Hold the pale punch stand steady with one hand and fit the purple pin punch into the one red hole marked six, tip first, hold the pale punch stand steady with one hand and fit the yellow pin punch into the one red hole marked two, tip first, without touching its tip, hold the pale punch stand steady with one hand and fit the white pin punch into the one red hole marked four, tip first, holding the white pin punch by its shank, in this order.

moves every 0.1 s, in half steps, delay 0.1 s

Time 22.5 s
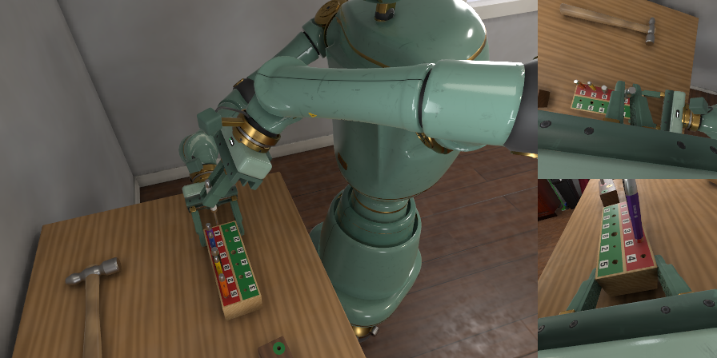C545 R468648354530539413405500467070e477632469 L465605345440577478466500594009e557545319

L467550541e434524508
L486568519e450540492
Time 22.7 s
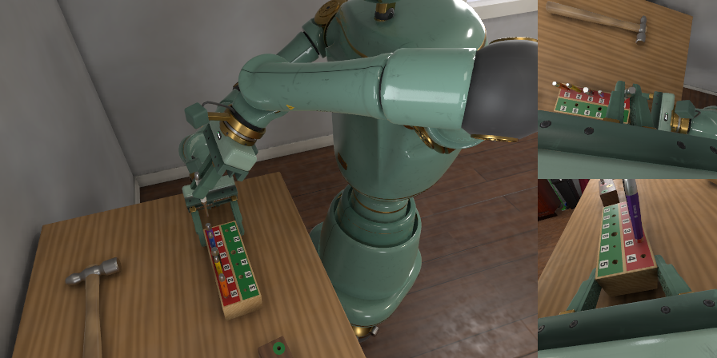C545 R468648354530539413406500467070e477632469 L461610350440577478466500594009e549547321

L497574505
L502562501
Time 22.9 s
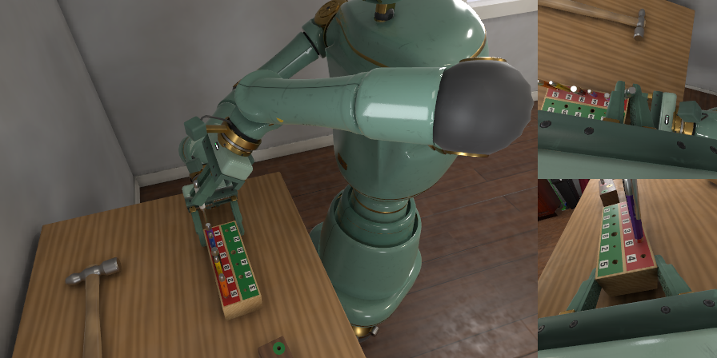C545 R468648354530539413406500467070e477632469 L460618350440577479466500594009e546550319

L503546502
L503524502
